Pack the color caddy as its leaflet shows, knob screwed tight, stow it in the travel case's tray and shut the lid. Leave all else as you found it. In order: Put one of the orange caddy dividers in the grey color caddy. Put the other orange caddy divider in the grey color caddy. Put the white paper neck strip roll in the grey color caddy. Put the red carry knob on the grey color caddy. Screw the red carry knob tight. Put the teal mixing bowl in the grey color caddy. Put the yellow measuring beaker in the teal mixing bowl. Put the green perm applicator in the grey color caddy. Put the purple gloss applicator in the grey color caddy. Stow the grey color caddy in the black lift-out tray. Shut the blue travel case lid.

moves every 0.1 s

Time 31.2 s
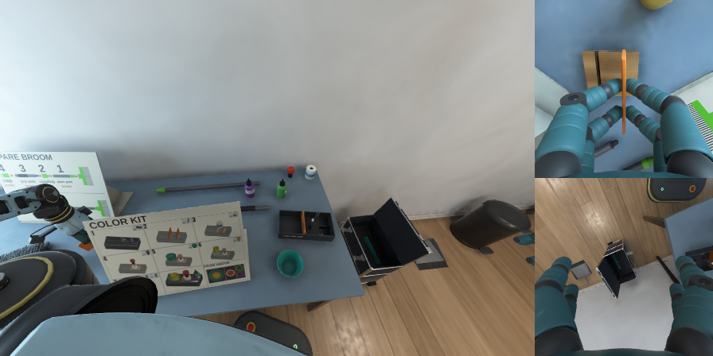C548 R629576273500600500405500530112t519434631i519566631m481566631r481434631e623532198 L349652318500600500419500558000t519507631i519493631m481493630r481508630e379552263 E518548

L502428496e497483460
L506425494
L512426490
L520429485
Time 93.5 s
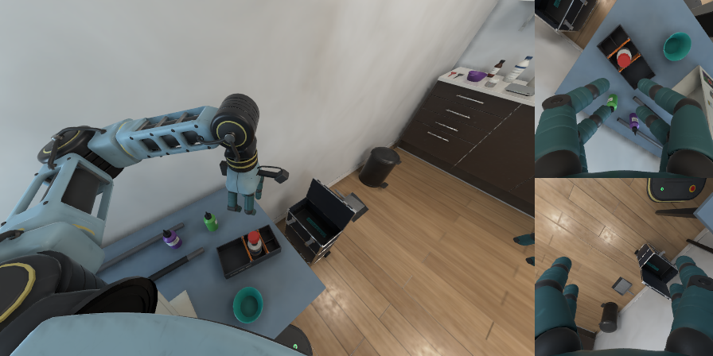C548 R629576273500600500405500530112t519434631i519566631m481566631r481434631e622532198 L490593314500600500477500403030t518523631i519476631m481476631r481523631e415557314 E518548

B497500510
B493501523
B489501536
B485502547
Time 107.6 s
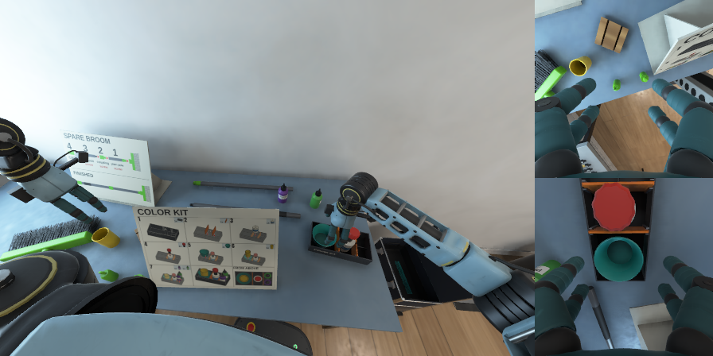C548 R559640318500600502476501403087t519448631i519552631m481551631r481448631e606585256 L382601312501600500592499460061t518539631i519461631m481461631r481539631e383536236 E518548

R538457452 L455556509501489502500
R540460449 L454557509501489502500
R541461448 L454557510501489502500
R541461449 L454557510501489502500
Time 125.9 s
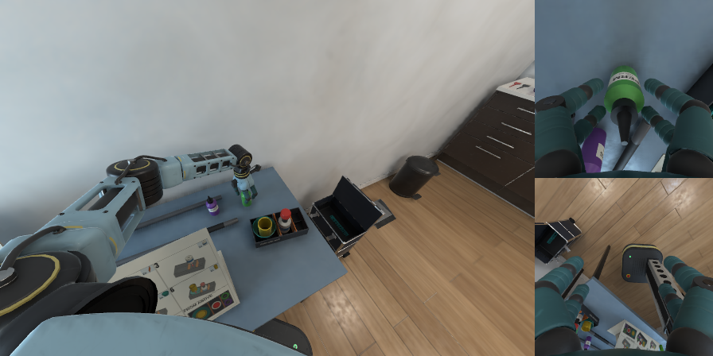C548 R627576235500600500476500403088t519448631i519552631m481552631r481448631e599534164 L477658367500600500568500426044t519530631i519470631m481470631r481530631e428576314 E518548

Lt500488500i500512500m500512500r500489500
Lm500512500r500489500
Lt500490500i500511500m500511500r500489500
Lt500499499i500503498m500503498r500498499
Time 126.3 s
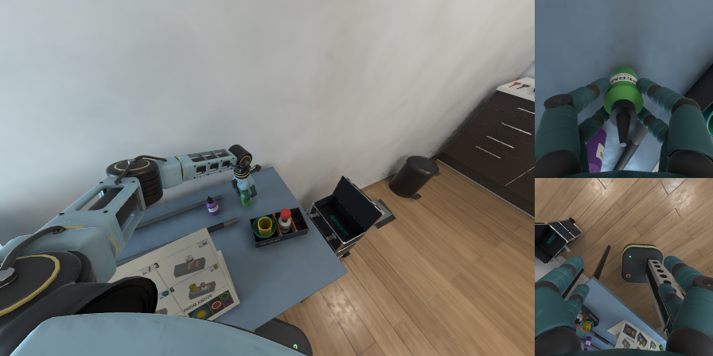C548 R627576235500600500476500403088t519448631i519552631m481552631r481448631e599534164 L477658367500600500568500426027t519521631i519478632m481479632r481520631e428576314 E518548

Lt500496498i500508497m500507497r500495498
Lt500494497i500512495m500510495r500492496
Li500511496
Lm500508497
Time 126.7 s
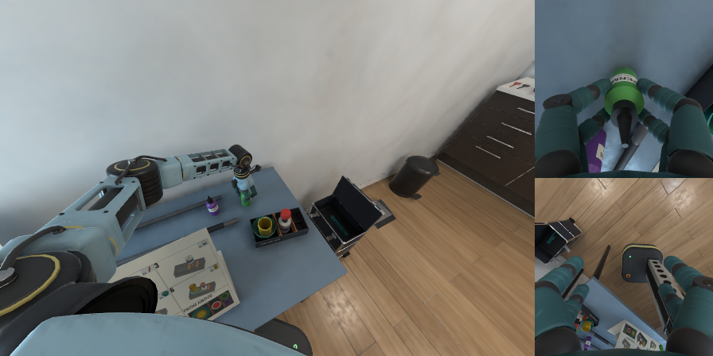C548 R627576235500600500476500403088t519448631i519552631m481552631r481448631e599534164 L477658367500600500568500426026t519521631i519479630m481481630r481519630e428576314 E518548

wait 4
L500499499
hold
hold
L500486499500501500500
L500472499
L500453500500502500500
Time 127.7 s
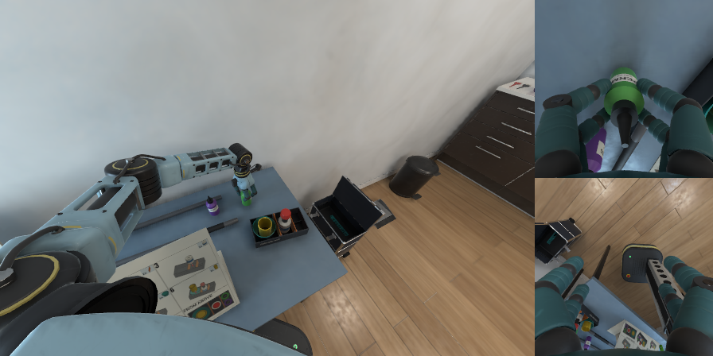C548 R627576235500600500476500403088t519448631i519552631m481552631r481448631e599534164 L477655367500600500567500426026t519521631i519479630m481481630r481519630e427575314 E518548

L502440498500504500500t499493497m500508497r500492497
L513435494500507500500t499492497i500513496m500510497r500490497
L527438488500509500500t500490497i500515495m500512496r500488496
L544451481499512500500i500516494m500514495r500487495
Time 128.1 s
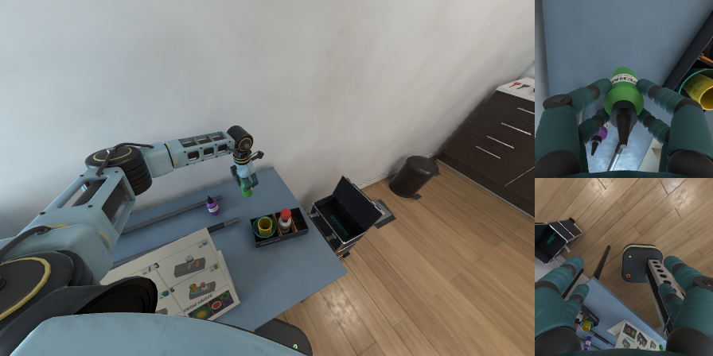C548 R627576235500600500476500403088t519448631i519552631m481552631r481448631e599534164 L480639366500600501564500423025t519521630i519479630m481481630r481519630e424568316 E518548

L557465476499514500500
L566476472499516500500
L569482471500516500500
L570484470500516500500
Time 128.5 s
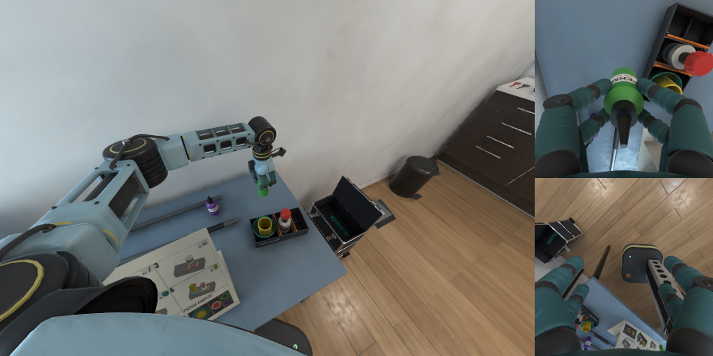C548 R627576235500600500476500403088t519448631i519552631m481552631r481448631e599534164 L500627358500600500549500413025t519520630i519479630m481481630r481519629e434566319 E518548

L569485470500516500500
L567486471500515500500
L563488473500514499500
L550495478500511499500
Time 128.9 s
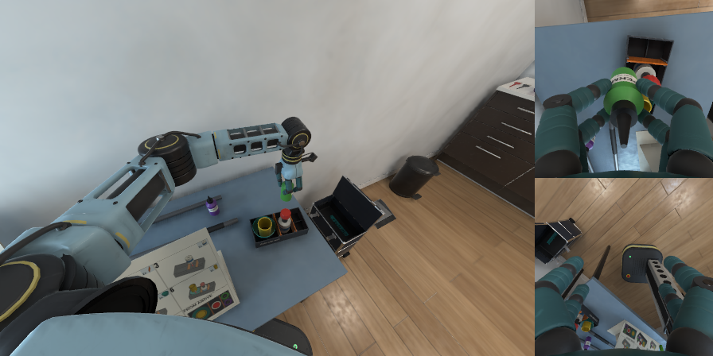C548 R627576235500600500476500403088t519448631i519552631m481552631r481448631e599534164 L521623350499600500534500406025t519520630i519479630m481481630r481519629e451564320 E518548

L534502484500508499500
L518505491
hold
hold
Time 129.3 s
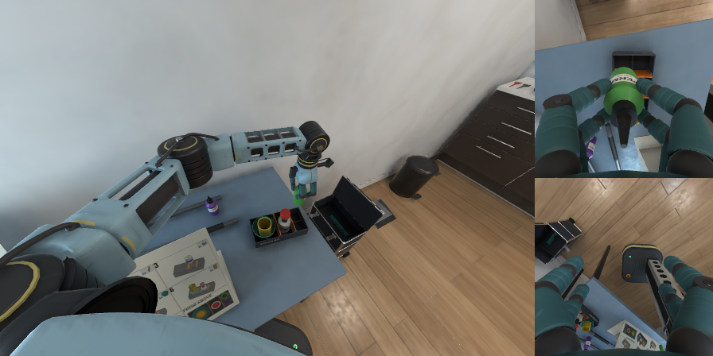C548 R626577235500600500476500403088t519448631i519552631m481552631r481448631e599534164 L530624346500600500528500404025t519520630i519479630m481481630r481519629e458565319 E518548

hold
hold
L497508499500500499500
L496517500501500499500
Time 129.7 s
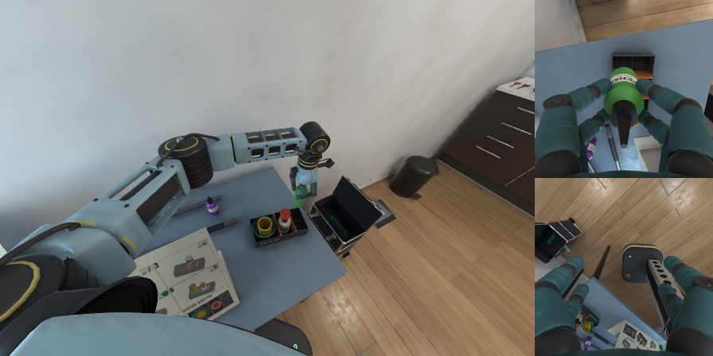C548 R627576235500600500476500403088t519448631i519552631m481552631r481448631e599534164 L531624346500600500527500404025t519520630i519479630m481481630r481519629e459565319 E518548

L495530500
L496537500501500499500
L497542500
L498541500
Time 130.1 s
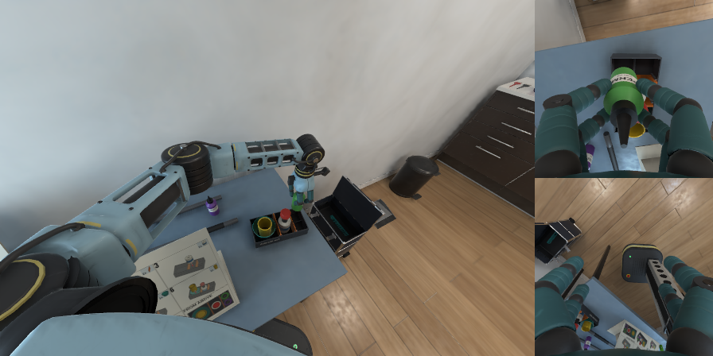C548 R627576235500600500476500403088t519448631i519552631m481552631r481448631e599534164 L530635346501600500527500404025t519520630i519479630m481481630r481519629e459570318 E518548

L499535499
L499527499
L499520499
L498517499t499490496m501513496r501488496
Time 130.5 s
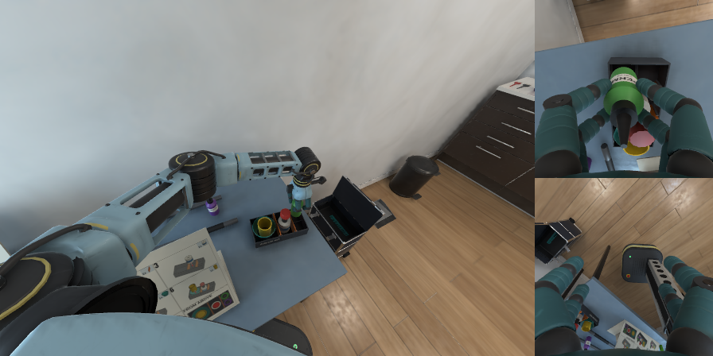C548 R627576235500600500476500403088t519448631i519552631m481552631r481448631e599534164 L530645346501600500527500404025t519520630i519479630m481481630r481519629e460574317 E518548

L498521499
L499525499
L499528499
L499526500
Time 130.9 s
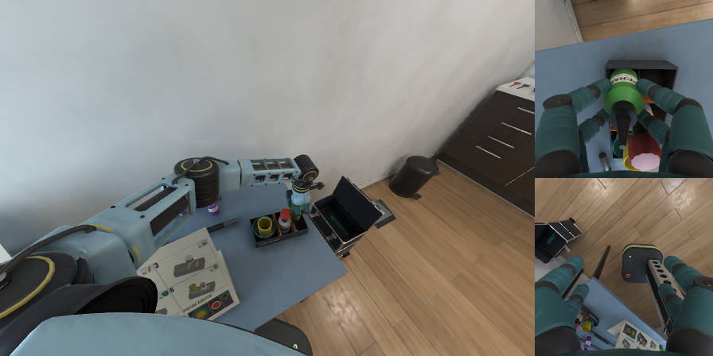C548 R627576235500600500476500403088t519448631i519552631m481552631r481448631e599534164 L530653346501600500527500404025t519520630i519479630m481481630r481519629e462577315 E518548

L499518499
L499510499
hold
hold
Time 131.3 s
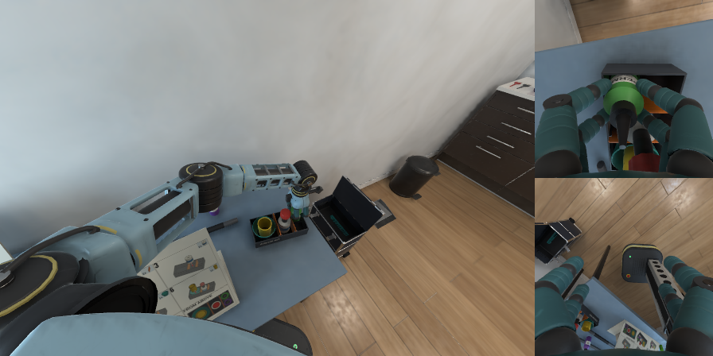C548 R627577235500600500476500403088t519448631i519552631m481552631r481448631e599534164 L530657346501600501527500404025t519520630i519479630m481481630r481519629e463579314 E518548

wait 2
Lt500495499i500508497m500507498r500494498
Lt500499500i500499500m500499500r500499500
Lt500502500i500498500m500498500r500502500
Lt500503500i500497500m500497500r500503500
hold
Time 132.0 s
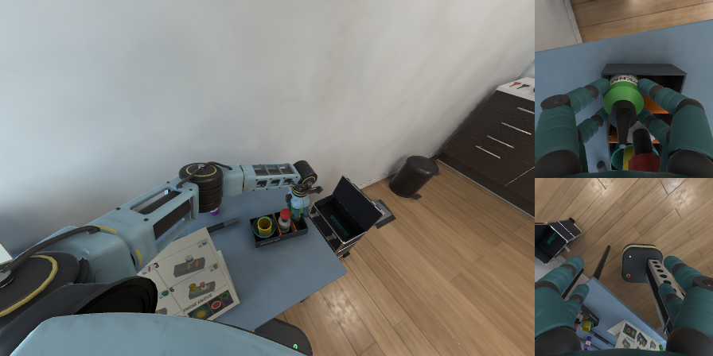C548 R627577235500600500476500403088t519448631i519552631m481552631r481448631e599534164 L530657346501600501527500404029t519523630i519477630m481479630r481521630e463579314 E518548

hold
L498494499
L498484499
L498473500
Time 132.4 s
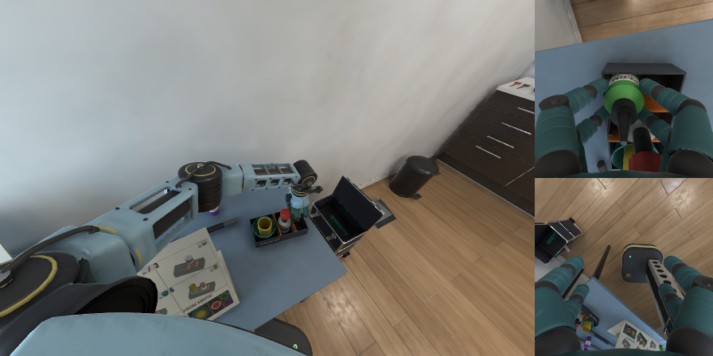C548 R627576235500600500476500403088t519448631i519552631m481552631r481448631e599534164 L530656346501600501527500404032t519524630i519476630m481478630r481522630e463579314 E518548

L499465500
L499460499t500509501i500492501m500490501r500510501
L499457499i500491501m500489501r500511501
L493456500499500500500
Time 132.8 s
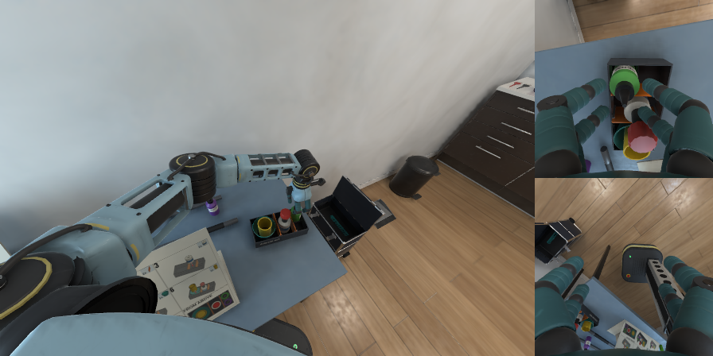C548 R627576235500600500476500403088t519448631i519552631m481552631r481448631e599534164 L530645346501600501528501404043t519530631i519471631m481472631r481528630e460574317 E518548

L482455501499500501500t500504500i500495500r500506501
L465462503499499501500m500497500
L446475505499498501500
L433488506
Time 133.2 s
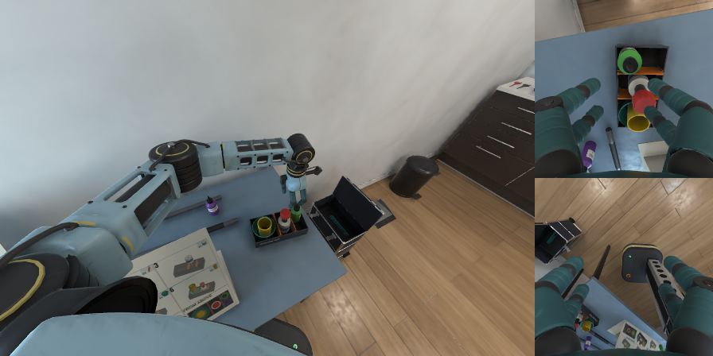C548 R626577235499600500476500403088t519448631i519552631m481552631r481448631e599534164 L521632347501600501528501404051t519534631i519466631m481467631r481533631e449568320 E518548

L426496507499497501500
L423499507499497501500
L423500507499497501500
L423501507499497500500
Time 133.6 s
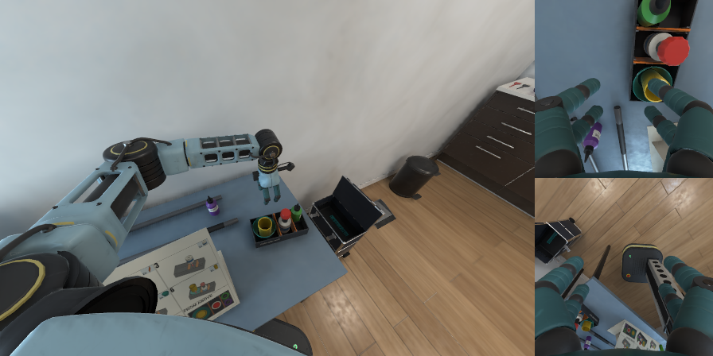C548 R627576235500600500476500403088t519448631i519552631m481552631r481448631e599534164 L502631349501600501531500405052t519534631i519466631m481466631r481534631e429567318 E518548

L423501507499497500500
L422501507
L422500507499497501500
L423500507
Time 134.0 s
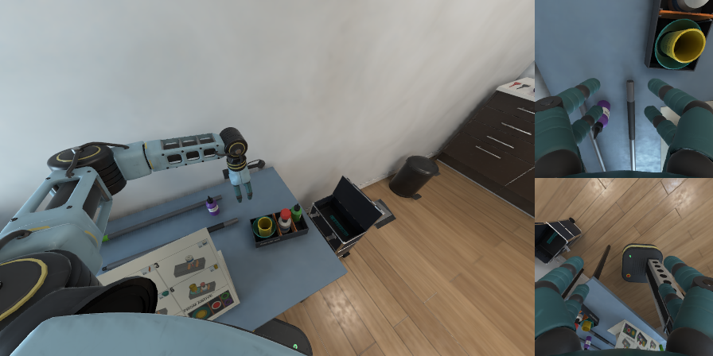C548 R627576235500600500476500403088t519448631i519552631m481552631r481448631e599534164 L475632352501600500534500406052t519534631i519466631m481466631r481534631e411565310 E518548

L424500506499497501500
L426503506500497501500
L430508506
L443515505
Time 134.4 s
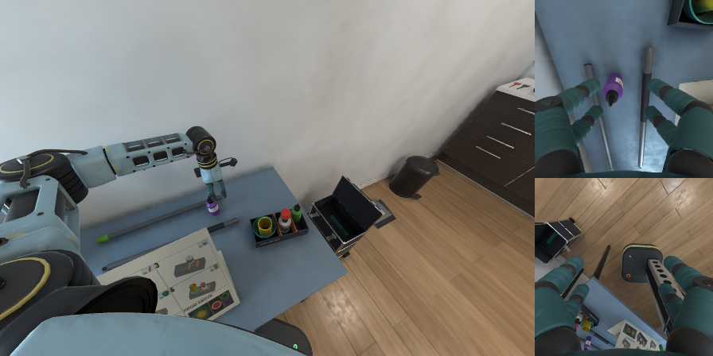C548 R627576235500600500476500403088t519448631i519552631m481552631r481448631e600534164 L454632354501600500536499407052t519534631i519466631m481466631r481534631e399562301 E518548

L463521503500499501500
L481521501
hold
L498507499
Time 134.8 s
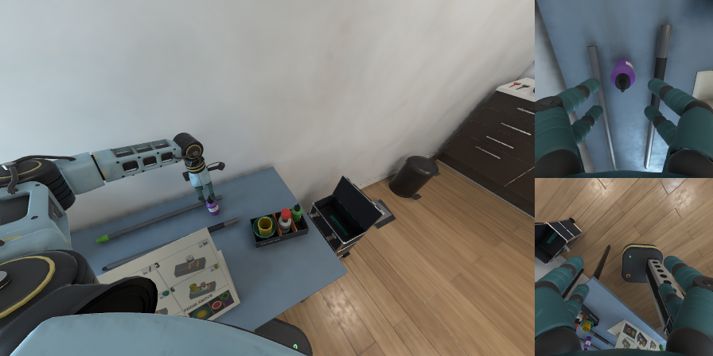C548 R627576235500600500476500403088t519448631i519552631m481552631r481448631e600534164 L443639355500600500537500407052t519534631i519466631m481466631r481534631e396563298 E518548

hold
hold
hold
hold
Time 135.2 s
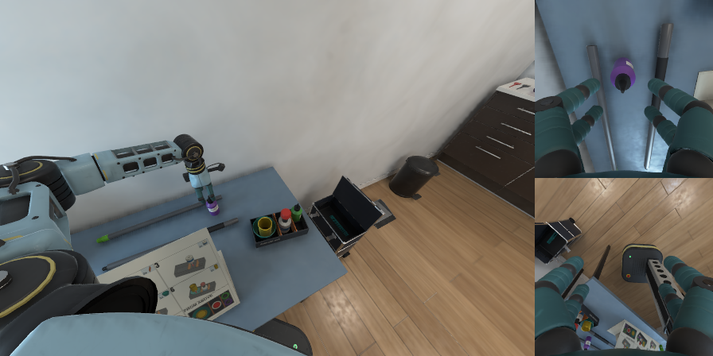C548 R627576235500600500476500403088t519448631i519552631m481552631r481448631e600534164 L442639355500600500537500407052t519534631i519466631m481466631r481534631e396563298 E518548

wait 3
L500500499
hold
hold
L500508499t500498500i500503500m500503500r500497500
L500517499t500494500i500509499m500510499r500490499
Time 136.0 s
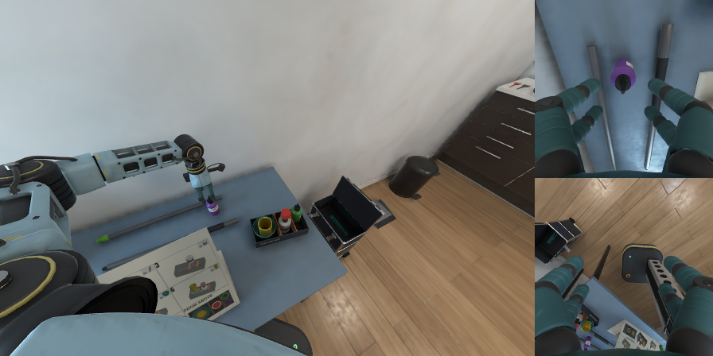C548 R627576235500600500476500403088t519448631i519552631m481552631r481448631e600534164 L442640355500600500537500407051t519534631i519466631m481466631r481533631e396563298 E518548

L499526499t500498500i500503500m500503499r500497499e505505504
L498530500t500493499i500511498m500511498r500489498e507506506
L498531500t499500500i500499500m500498500r500502500
L499531500
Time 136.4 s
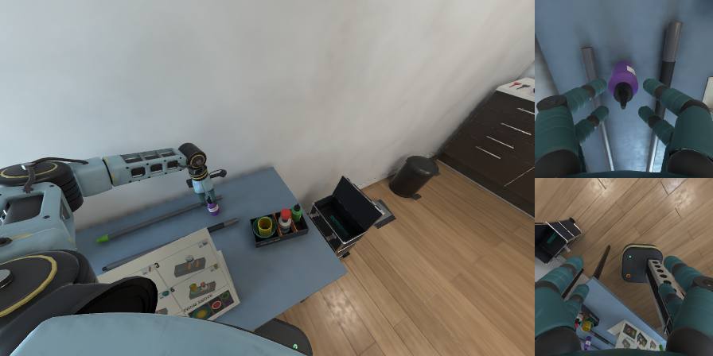C548 R627576235500600500476500403088t519448631i519552631m481552631r481448631e600534164 L442649355500600499537499407037t519528630i519474630m481474630r481525630e398565300 E518548

L499529499t500502501i500496501
L499525499
L499517499
hold
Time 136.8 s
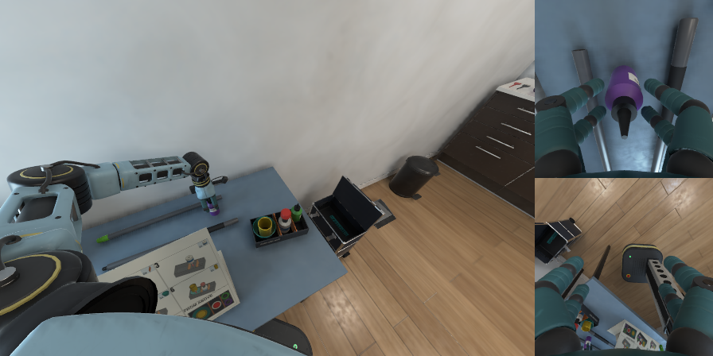C548 R627576235500600500476500403088t519448631i519552631m481552631r481448631e600534164 L442657355500600499537500407043t519530631i519471631m481470631r481530631e401568301 E518548

hold
Lt500494500i500506500m500506500r500494500
Lt500488500i500512500m500512500r500488500
Lt500488500
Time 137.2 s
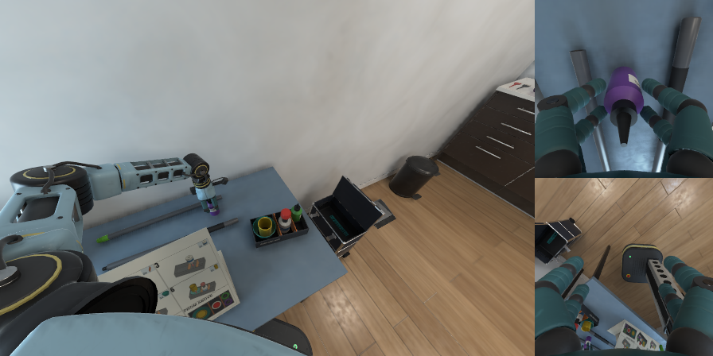C548 R627576235500600500476500403088t519448631i519552631m481552631r481448631e600534164 L442658355500600500537500407034t519525631i519475631m481474631r481526631e401568301 E518548

Lt500495500
Lt500497498i500505498m500504498r500496498
Lt500494497i500510496m500509497r500491497
Lt500492497i500512496m500511496r500489496
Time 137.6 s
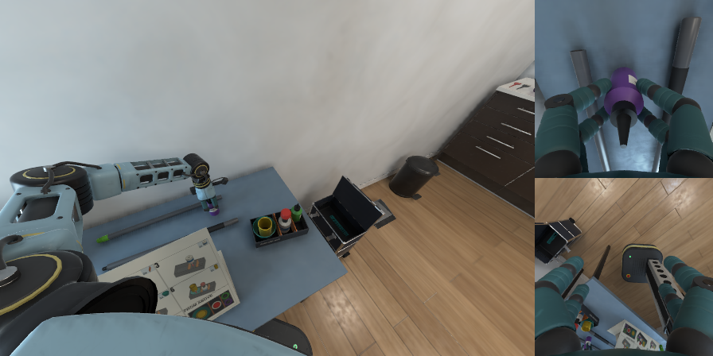C548 R627576235500600500476500403088t519448631i519552631m481552631r481448631e600534164 L442658355500600500537500407025t519520631i519479631m481479631r481520631e401568301 E518548

Li500511496
Lt500494498
Lm500509497
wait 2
L499488499
L499474499
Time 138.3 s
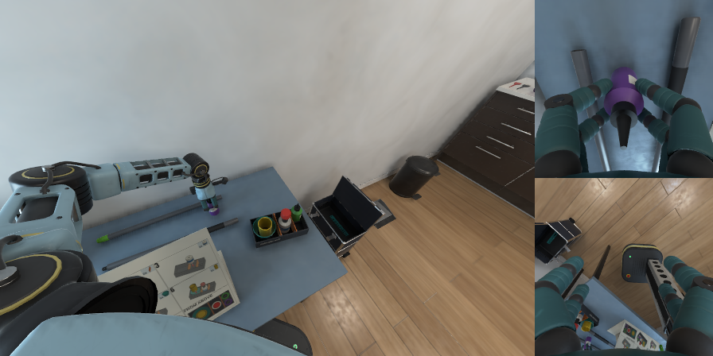C548 R627576235500600500476500403088t519448631i519552631m481552631r481448631e600534164 L442657355500600500537500407024t519520630i519480630m481480630r481520630e401568301 E518548

L499456499
L500443498
L504434498t499493498i500512496m500511496r500488496
L510432497500501499500t499492497i500514495m500513495r500486495
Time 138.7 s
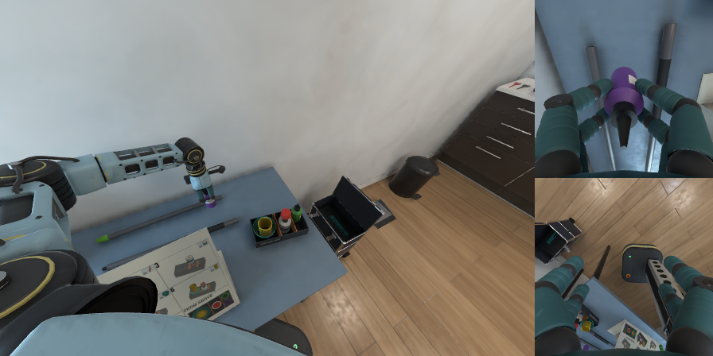C548 R627576235500600500476500403088t519448631i519552631m481552631r481448631e600534164 L443639355500600500537500407023t519520630i519480630m481480630r481520630e397563298 E518548

L524439493t500490496i500516494m500515494r500485494
L540450489500502500500r500485494
L555467486t500491497
L565480484499502500500
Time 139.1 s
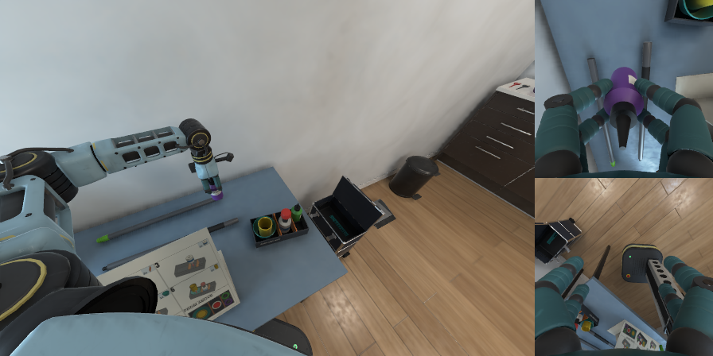C548 R627576235500600500476500403088t519448631i519552631m481552631r481448631e600534164 L455625353500600501536501407022t519519630i519480630m481481630r481519630e398560300 E518548

L569490483499502500500e533502529
L570494482500502500500
L570496481500502500500
L571496481500502500500
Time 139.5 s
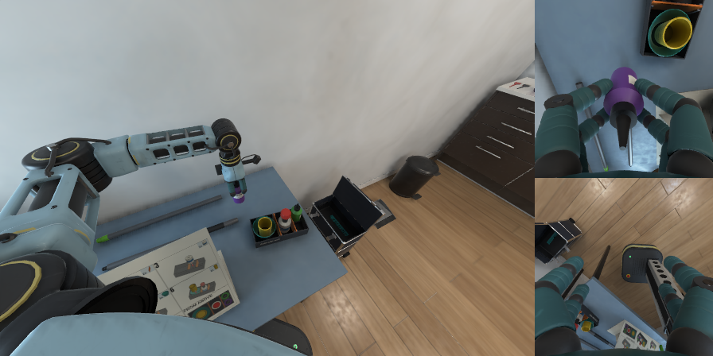C548 R627576235500600500476500403088t519448631i519552631m481552631r481448631e599534164 L477623347500600500534500406023t519519630i519480630m481481630r481519630e409561309 E518548

L571496482500502499500
L571496482500502499500
L571496482500503499500
L570496482
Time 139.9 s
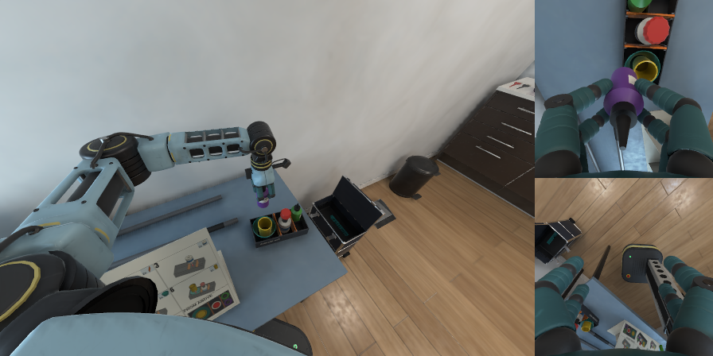C548 R627576235500600500476500403088t519448631i519552631m481552631r481448631e599534164 L500622342500600500531500405023t519519630i519480630m481481630r481519630e425563317 E518548

L570496482
L570496482501502499500
L568497482501502499500
L563498483501502499500
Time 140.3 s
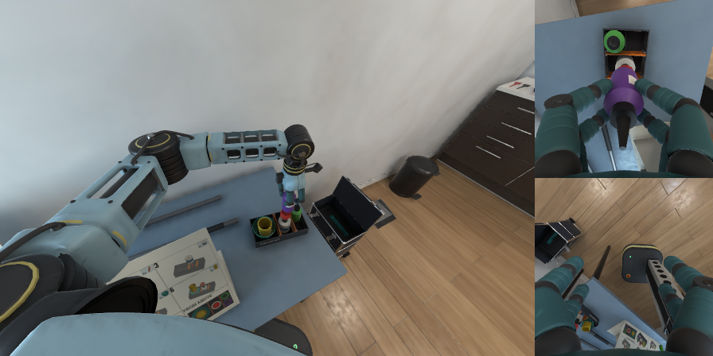C548 R627576235500600500476500403088t519448631i519552631m481552631r481448631e599534164 L522621337500600500529500404023t519519630i519480630m481481630r481519630e445564321 E518548

L548503487500502499500
L532508491
L516509495
hold
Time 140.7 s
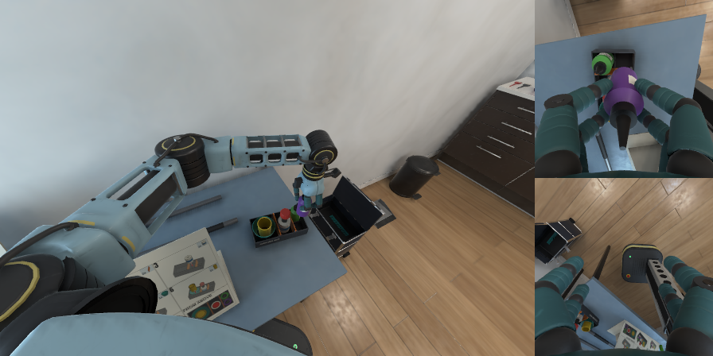C548 R626576235500600500476500403088t519448631i519552631m481552631r481448631e599534164 L532623334500600500528500404023t519519630i519480630m481481630r481519630e457565320 E518548

hold
hold
hold
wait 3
L497499499
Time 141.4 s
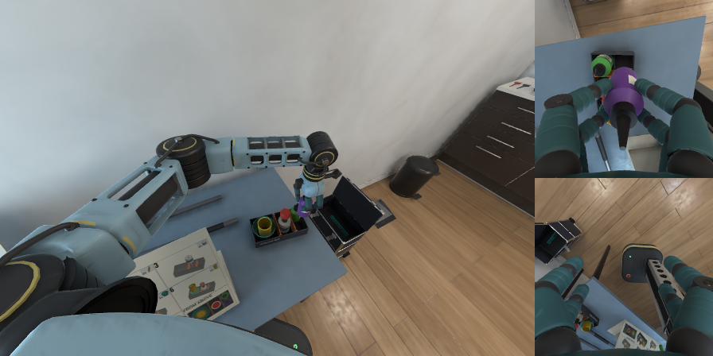C548 R627576235500600500476500403088t519448631i519552631m481552631r481448631e599534164 L533624334500600500528500404023t519519630i519480630m481481630r481519630e457565319 E518548

hold
hold
hold
hold
L500507499501500501500
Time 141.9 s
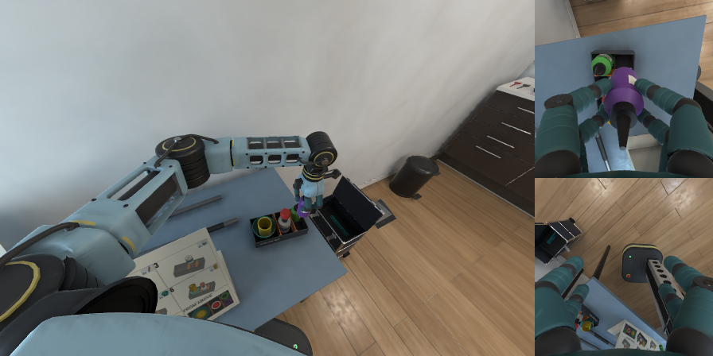C548 R627576235500600500476500403088t519448631i519552631m481552631r481448631e599534164 L533624334500600500528500404023t519519630i519480630m481481630r481519630e457565320 E518548

L501517499
L501530499501501502500
L501538499
L500543499
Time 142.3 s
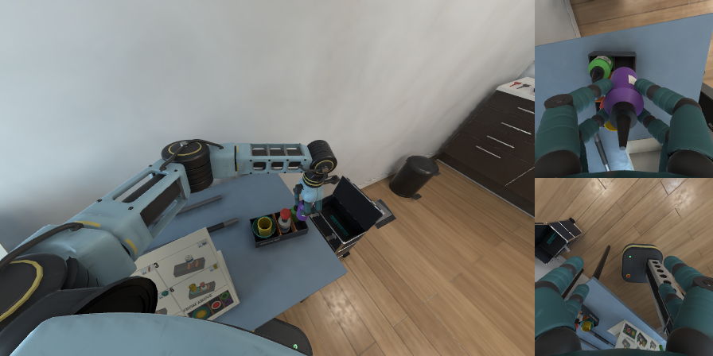C548 R627576235500600500476500403088t519448631i519552631m481552631r481448631e599534164 L533631334498600501527501404023t519519630i519480630m481481630r481519630e459568319 E518548

L499542499
L498535499
L498526499
L498520499t499492498i501516493m501515494r501485494
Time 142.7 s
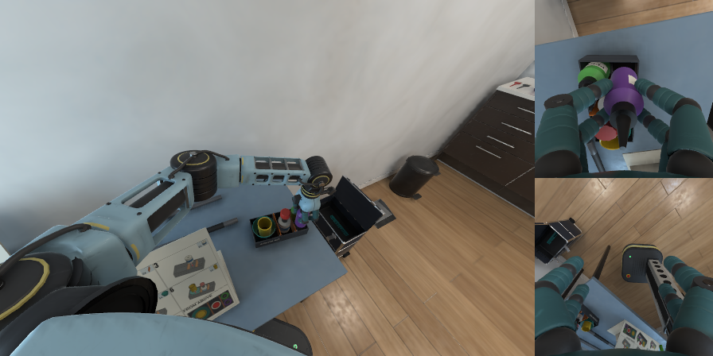C548 R626576235500600500476500403088t519448631i519552631m481552631r481448631e599534164 L533643334498600500527501404023t519519630i519480630m481481630r481519630e461573317 E518548

L499517500
L499521499
L499525499
L498528499
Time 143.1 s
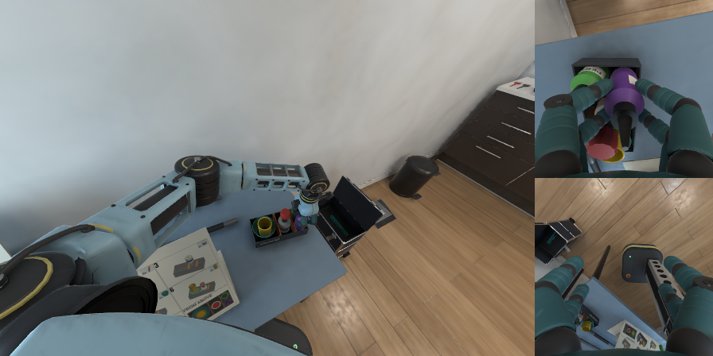C548 R627576235500600500476500403088t519448631i519552631m481552631r481448631e599534164 L533650334498600501527501404023t519520630i519481630m481481630r481519630e462576315 E518548

L499527499
L499518500i501515495m501514495r501484494
L499510500
hold
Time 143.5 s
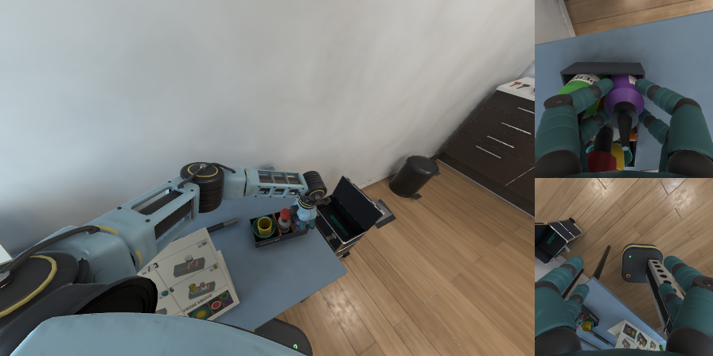C548 R626576235500600500476500403088t519448631i519552631m481552631r481448631e599534164 L534657334498600501527501404023t519520630i519481630m481481630r481519630e464579314 E518548

hold
hold
Lt500493498i501512496m501511496r501488496
Lt500498500i500504499m500504499r500496499
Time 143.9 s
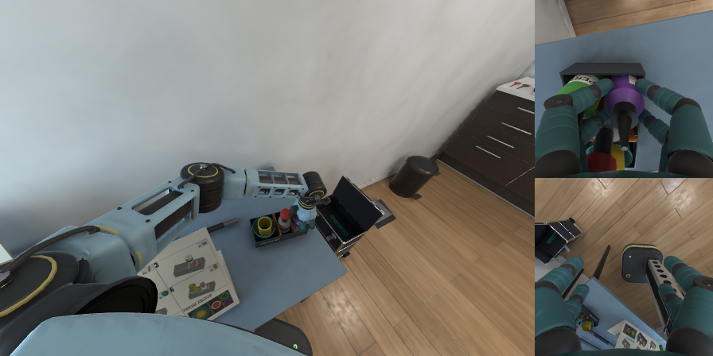C548 R627576235500600500476500403088t519448631i519552631m481552631r481448631e599534164 L534657334498600501527501404023t519520630i519481630m481481630r481520630e464579314 E518548

Lt500501500i500499500m500499500r500501500
Lt500503500i500497500m500497500r500503500
Lt500504500i500496500m500496500r500504500
Li500497500r500503500
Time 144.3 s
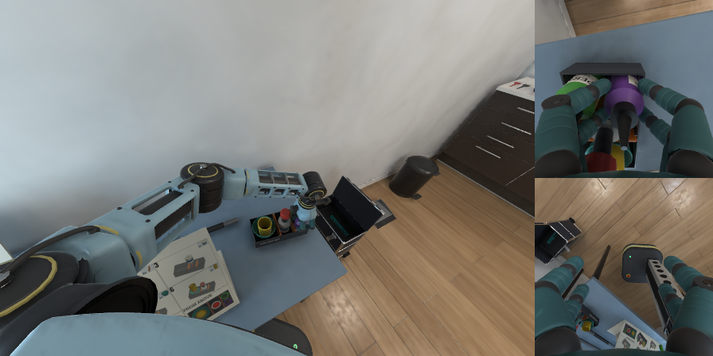C548 R627576235500600500476500403088t519448631i519552631m481552631r481448631e599534164 L534657334498600501527501404029t519523630i519478630m481477630r481523630e464579314 E518548

hold
Li500498500
R497498500t500505500i500495500m500495500r500506500 L498498499i500498500
R493495505500499500500t500511500i500489500m500489500r500512500 L498490499
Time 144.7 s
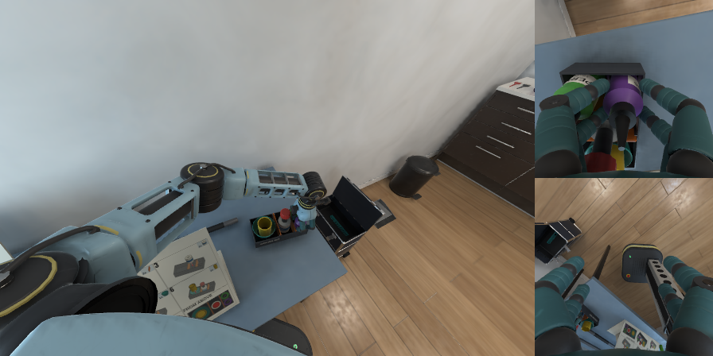C548 R626576235500600500476500403084t519450631i519550631m481550631r481450631e599534164 L533657334498600501527501404032t519524631i519476630m481476630r481524630e464579314 E518548

R485492511500498499500t500511500i500489500 L498479499
R473499523500496499500t500511500i500489500m500489500r500511500 L499469500
R461509534500495500500t500511500i500489500m500489500r500511500 L499464500t500501500r500501500
R452519543500494500500t500511500i500489500m500489500r500511500 L499460500i500499501m500498501
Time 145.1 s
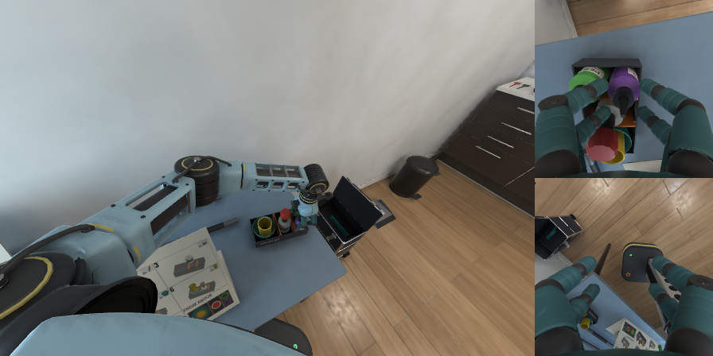C548 R620576241501600500479500402060t519462631i519539631m481539632r481462631e603534167 L533649334499600501527501404033t519524631i519475630m481476630r481524630e462576316 E518548

R448524547500493501500t500502500i500496500m500496500r500504500 L498458499t500502501r500502501
R446525548500493501500t500506499i500490499m500490499r500510499 L493451498499499499500i500498501m500498501
R445526548501493501500t500502499i500497499m500497499r500503499 L486446496499498498500
R445525548501493501500t500507498i500491498m500491498r500509498 L468449493499495498500m500499500
